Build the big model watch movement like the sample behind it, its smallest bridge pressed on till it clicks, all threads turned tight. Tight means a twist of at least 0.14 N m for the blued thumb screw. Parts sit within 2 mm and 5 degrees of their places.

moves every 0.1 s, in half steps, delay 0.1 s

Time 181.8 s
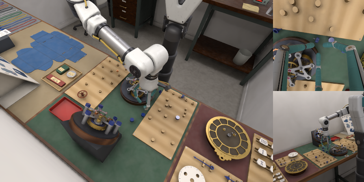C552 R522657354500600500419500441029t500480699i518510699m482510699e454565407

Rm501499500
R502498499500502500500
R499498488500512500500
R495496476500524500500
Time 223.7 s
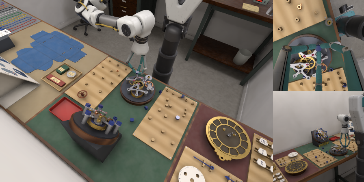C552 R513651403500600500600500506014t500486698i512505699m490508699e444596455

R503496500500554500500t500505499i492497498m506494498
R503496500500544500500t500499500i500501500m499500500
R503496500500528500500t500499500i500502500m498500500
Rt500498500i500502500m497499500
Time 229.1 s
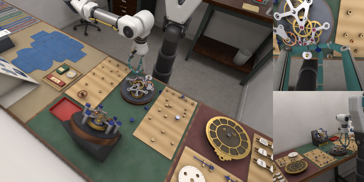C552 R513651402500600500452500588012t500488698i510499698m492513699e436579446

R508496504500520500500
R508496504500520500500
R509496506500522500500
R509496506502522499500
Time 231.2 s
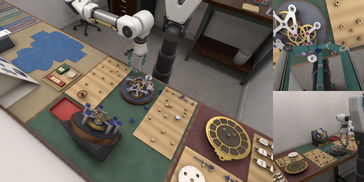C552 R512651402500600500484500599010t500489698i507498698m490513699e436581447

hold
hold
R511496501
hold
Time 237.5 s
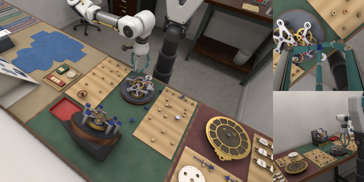C552 R514651402501600500532500595013t500490699i517507699m493507699e438586450

R496498508501518502500
R501498502500496500500i466494487m522479487
hold
Ri465495487
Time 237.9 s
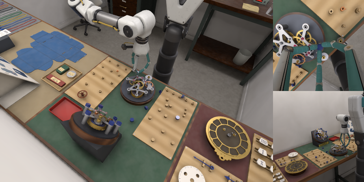C552 R514651402501600499540500592013t500490699i517507699m493507699e439587450

hold
R502498503
R502498503501508502500
R502498503501524502500
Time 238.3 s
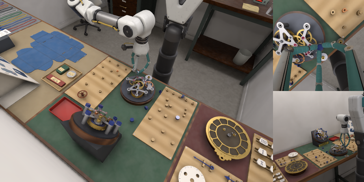C552 R514651402501600499536501593013t500491699i516509699m492507699e439586450

R502498503502532503500i465494487m523479487
R502498503501528502500
Ri465496487m522478487
hold
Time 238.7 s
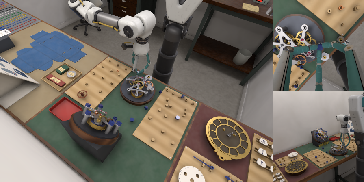C552 R514651402500600500546500589013t500491699i517509699m492507699e440588449

hold
Ri464496486
Rt501519493i466493487m524495490
R508498501500500500500i469490488
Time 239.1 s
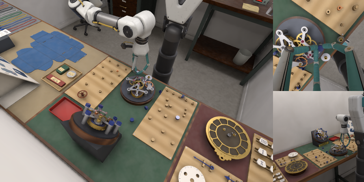C552 R513651401499600500549501587010t500492698i513512699m493495697e440588450

Rt500520492i472488488
hold
Rt500519492
Rt500518492i473489488m522493490
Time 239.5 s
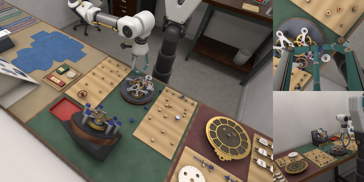C552 R512651401499600500549501587009t500493698i512512699m493495697e440588449

Rt500509497i487495496m511498496
Rt500499500i500500501m500500501
Rt500498500i501500500m499501500
Rt500498500i500501500m498502500
Rt500499499i500502499m498502499
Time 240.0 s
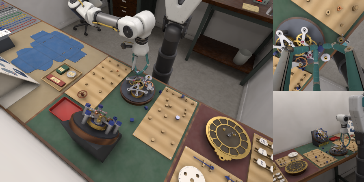C552 R513651401499600500549501587014t500490699i515512700m491495698e440588449

Rt500498500i500502499m498502500
Rt500493500i504501499m494508501
Rt500492501i506500500m494510502
Ri504498500m495509502
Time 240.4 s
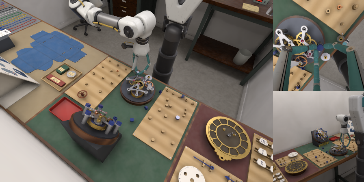C552 R514651401500600500549500587019t500487698i517515699m488499697e440588449

Ri500498501m498505502
Ri498497501m499503501
Ri497497500
Ri497497500m500501500
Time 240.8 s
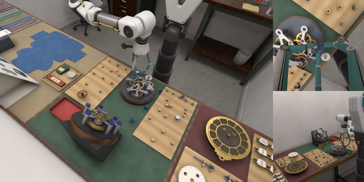C552 R514651401500600500549500587028t500481699i520512700m483508700e440588449

hold
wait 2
R503496508500502500500i498499500
R505496514502502499500i498499499
R505496514
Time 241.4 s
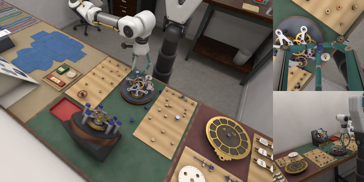C552 R514651402500600500550500587026t500481699i517510700m483509700e440588449

R506496511502498499500t500502501i496498500m503499500
R504498505500488500500t500504500i496498500m505498500
R504498502500480500500t500504500i496498500
R504500502500482500500t500501500i495497500m505497500
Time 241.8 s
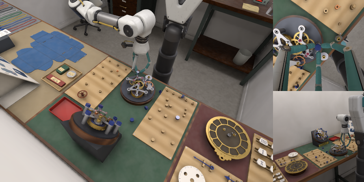C552 R514651403500600500547500588020t500482700i513508700m487508700e440588450

Ri500499500m505497500
hold
Rt500505498i494497498m504498498
R503498500t500512496i485492495m512493495
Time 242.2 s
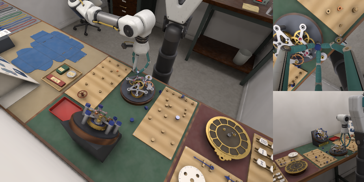C552 R514651403500600500542500591017t500482700i513507700m490506700e439587450

Rt500516494i480489492m516491492
Rt500516495i481488492m517490492
R503498500501506502500t500516495m518489492
R502498499501512502500i481487491
R502498499500506500500
R502498499500498500500
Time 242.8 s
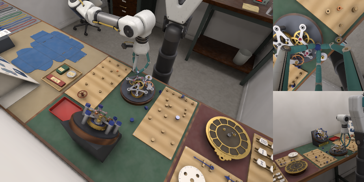C552 R514651403500600501544499590014t500484699i511507699m491506699e440588450

R500498500500504500500
R502498499498518501500
R503498500498530501500
R503498500498538501500t500517495i480485491m519486491
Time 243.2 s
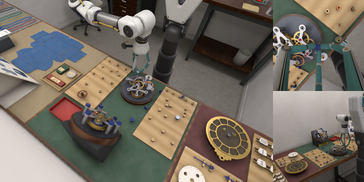C552 R514651403500600501546499589014t500484699i511507699m491507699e440588450

R501498502500542500500t500519493i476484488m520484489
R500498500500542500500t500517494i478487490m517485491
R500498500500542500500t500519493i475487488m518484490
R500498500500542500500t500521493i471486487m520481489
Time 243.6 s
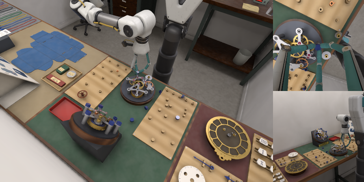C552 R514651403500600500564499577014t500484699i512505699m493507699e441590451

R501498502501536502500t500522492i469486486m521479488
R501498502501528502500m520478488
R501498502500520500500i469488486m519477488
R501498502500516500500m519476487
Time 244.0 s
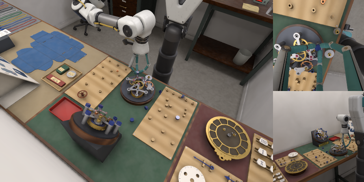C552 R514651403500600501578499563013t500484699i512504699m494509699e442592452

R501498502500514500500
R503498500500514500500i469490486m518474487
R503498500500516500500
R503498500500516500500t501522492i469491486m518473487
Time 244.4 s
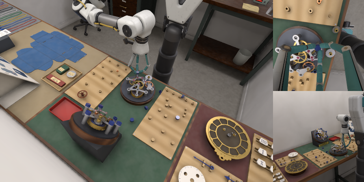C552 R514651403500600501582499557013t500484699i512503699m494509699e442592453

R503498500500516500500
R503498500500514500500t501522492i468492487m517471487
R503498500498514501500
R503498500498514501500t501522492i468493486m516470486
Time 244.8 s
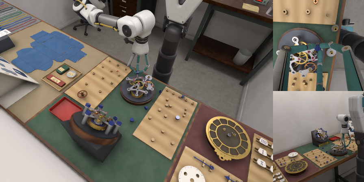C552 R514651403501600501587499550013t500484699i511503699m494509699e442593453

R503498500500516500500
R503498500500498500500t501522492i468494486m516468486
hold
Rt501523492i481486491
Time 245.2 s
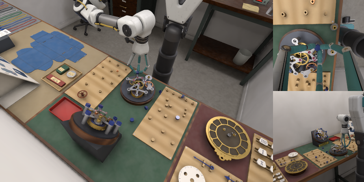C552 R514651403501600500590499545012t500483699i504510697m493508699e443594454

Rt500521492i497487497m525501491
Rm526504492
R506498501500500500500t500520493i497489497m526503492
hold
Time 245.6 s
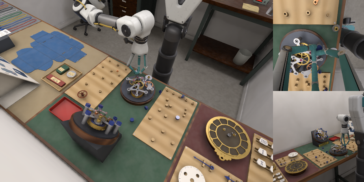C552 R513651402500600500588500547013t500488698i487502691m493488695e442593454

hold
Ri495488496m525501491
Rt500518493i495488495
Rt500516493i495491496m522499491
Rt500508496i505497500m512505496
Rt500495500i520506505m496514502
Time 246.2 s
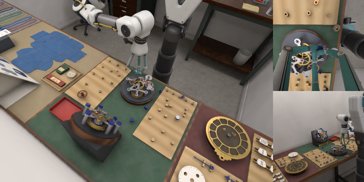C552 R512651402500600500588500547012t500490697i487502692m493489695e442593454

Rt500488502i528511508m486520505
R506498505t500489502i527510508m486519505
Ri529510509m491512503
Rt500499500i528508508m499506500
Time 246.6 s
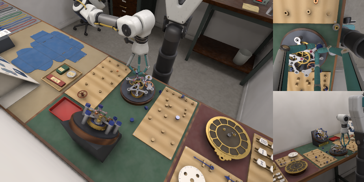C552 R513651402500600499588500547017t500480699i499505693m482507699e443593453

Rt500501500i529508508m502503500
Ri529508508m502501500
Ri528509508
Ri528509509m501499500
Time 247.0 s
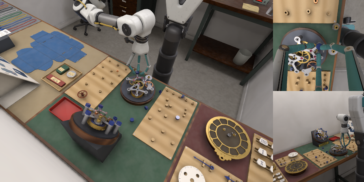C552 R514650402501600499588500547024t500479699i510507695m481512700e442593453

Ri527509509m501499500
Rt500501501i527509509m501499500
R500512510i528509508m501499500
R502518516501498502500i529510508m501499500
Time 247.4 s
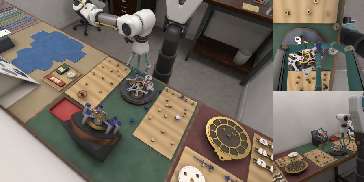C552 R514650402501600500588500547025t500480699i513508697m482511700e442593453

R503518518501490502500i507503501
R506506511501466502500i483495496
R506502505501448502500t500505500i481494495m504498500
R506500501500444500500t500506500i485495497m505497500
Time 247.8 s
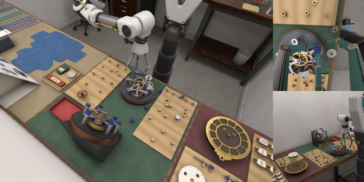C552 R513652404500600501586500551037t500480700i532514703m483510700e442593454

R504500502500454500500t500506500i491496499
Rt500501499i494497499m505497500
R504498502500486500500i494497500m500500499
R506498501i494497499m500500499
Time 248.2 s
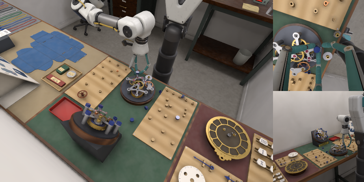C552 R513653404500600501570500572021t500483701i516508700m486508700e441591453

hold
Ri495497500
Ri496498500
R504496499500502500500i496498500
